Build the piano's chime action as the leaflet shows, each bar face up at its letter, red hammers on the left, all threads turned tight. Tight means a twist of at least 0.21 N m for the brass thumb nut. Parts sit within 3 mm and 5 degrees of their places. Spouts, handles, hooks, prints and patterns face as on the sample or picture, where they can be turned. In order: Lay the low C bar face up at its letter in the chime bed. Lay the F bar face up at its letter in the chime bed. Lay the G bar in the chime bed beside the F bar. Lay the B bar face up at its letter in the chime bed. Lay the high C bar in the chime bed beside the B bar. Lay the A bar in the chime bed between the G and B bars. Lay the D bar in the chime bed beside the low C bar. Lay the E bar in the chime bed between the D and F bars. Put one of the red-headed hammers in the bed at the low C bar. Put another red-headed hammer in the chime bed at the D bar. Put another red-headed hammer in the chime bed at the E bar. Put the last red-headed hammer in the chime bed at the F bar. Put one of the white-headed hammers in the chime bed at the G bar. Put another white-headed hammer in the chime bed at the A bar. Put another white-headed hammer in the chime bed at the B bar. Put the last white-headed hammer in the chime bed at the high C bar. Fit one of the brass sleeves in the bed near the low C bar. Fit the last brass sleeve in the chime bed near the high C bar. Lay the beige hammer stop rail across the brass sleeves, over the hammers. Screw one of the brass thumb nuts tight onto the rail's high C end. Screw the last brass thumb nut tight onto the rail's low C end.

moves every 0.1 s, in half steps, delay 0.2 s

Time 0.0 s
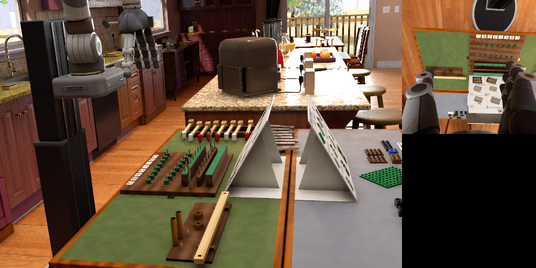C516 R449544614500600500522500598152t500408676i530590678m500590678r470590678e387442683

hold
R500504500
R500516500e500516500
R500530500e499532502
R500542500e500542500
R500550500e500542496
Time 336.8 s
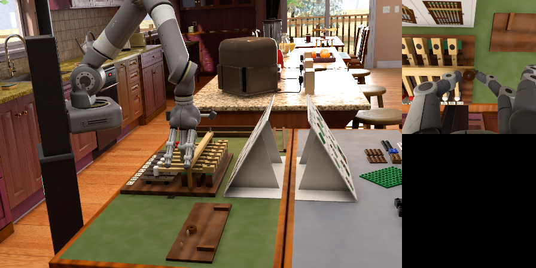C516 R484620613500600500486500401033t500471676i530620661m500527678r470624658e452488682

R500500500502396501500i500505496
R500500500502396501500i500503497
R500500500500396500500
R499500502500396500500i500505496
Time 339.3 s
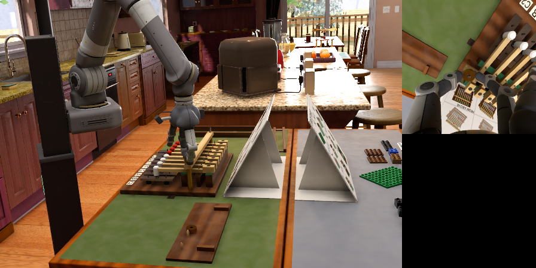C516 R484621613500600500470500595027t500474676i530625657m500524678r470624657e429480654

R500500500500560500500t500511496i500493506m500480493r500493506
R500500500500592500500t500512496i500492506m500480493r500492506
R500500500500606500500t500513496i500492506m500480493r500492506
R500500500500608500500i500492506r500492506
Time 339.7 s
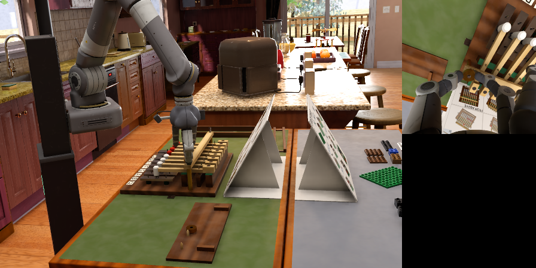C516 R484621613500600500495500600024t500475675i530620661m500522678r470620660e431480655

R500500500500608500500i500492505r500492505
R500500500500608500500i500492505r500492505
R500500500500608500500i500492505r500492505
R500500500500606500500i500492505r500492505
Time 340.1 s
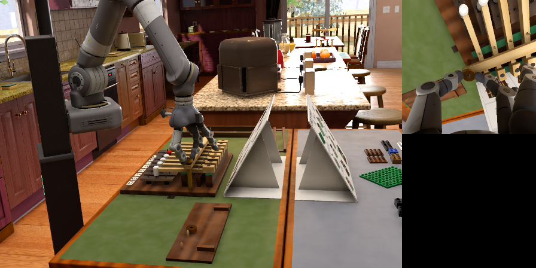C516 R484621613500600500569500572024t500476675i530611668m500522678r470611667e435480660

R500500500500606500500i500492505r500492504
R500500500500608500500i500493504r500492504e525508533
R498500499500608500500
R500500500500606500500
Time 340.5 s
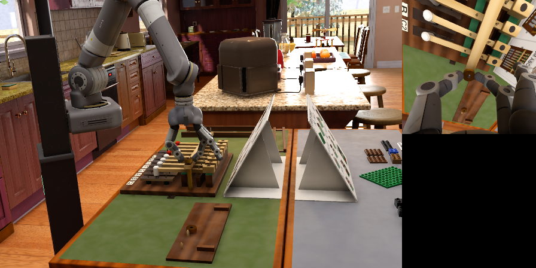C516 R484621613500600500600500498024t500476675i530601674m500522678r470601673e439481666

R500500500500606500500
R500500500500606500500
R500500500500608500500
R498500499500608500500
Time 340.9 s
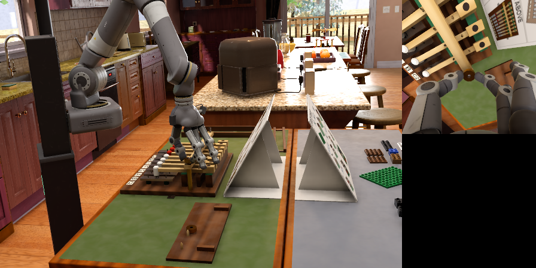C516 R484621613500600500567500425024t500476675i530597676m500522678r470596676e445483673

R500500500499606502500
R499502502499606502500e537528544
R499500502500608500500
R499500502500608500500
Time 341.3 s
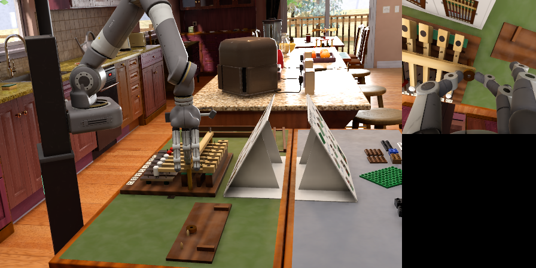C516 R484621613500600500491500400024t500475676i530597676m500522678r470596676e451487680

R500502500500606500500
R499500502500606500500
R499500502500608500500
R499502502499608502500
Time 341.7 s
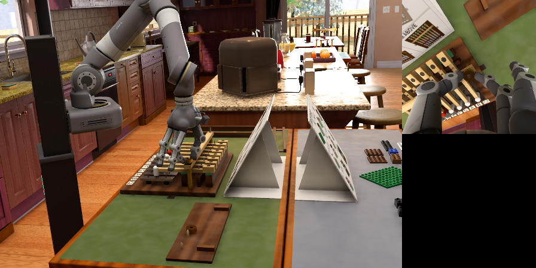C516 R484621613500600500420500439023t500476675i530597676m500522678r470596676e459494689

R499502502499606502500
R500500500500606500500
R500500500500608500500
R500502500500600500500
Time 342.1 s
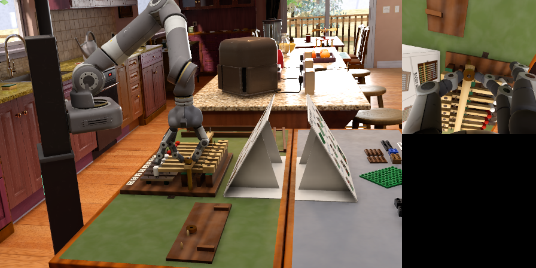C516 R484621613500600500401500517023t500476676i530597676m500522678r470596676e467505699

R500500500500560500500
R500500500500520500500
hold
hold
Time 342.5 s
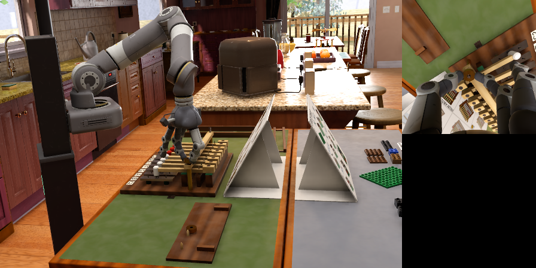C516 R484621613500600500434500575023t500476676i530597676m500522678r470596676e473516705

R500500500500496500500t500509497m500485495r500499500
R500500500500490500500t500503499m500495498
R500500500500474500500t500499500m500501500r500501500
R500498500500452500500t500498500m500502500r500501500
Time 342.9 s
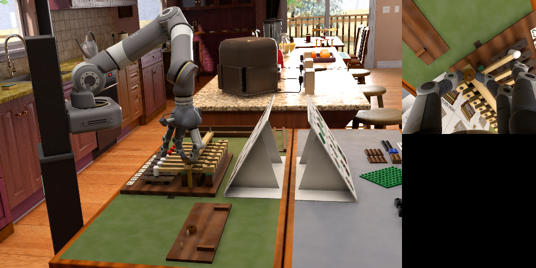C516 R484621613500600500434500575024t500476676i530597676m500522678r470595676e473516705

R498498499500426500500t500497500m500503500
R498498499500404500500t500497500
R499498502500396500500
R500498500500396500500i500503498m500501500r500503498
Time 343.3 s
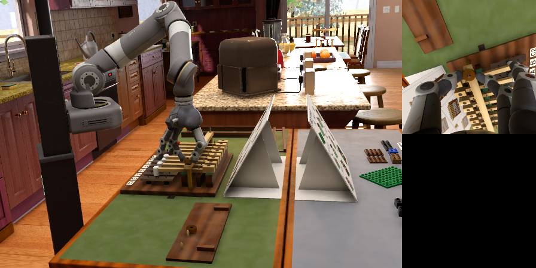C516 R484621613500600500408500538030t500473676i530597676m500526678r470596676e468506700

R500500500500396500500t500499500i500515491m500501500r500516491
R500500500500394500500i500520487r500520489
R500498500500394500500r500519488
R500498500500396500500i500513490r500513490
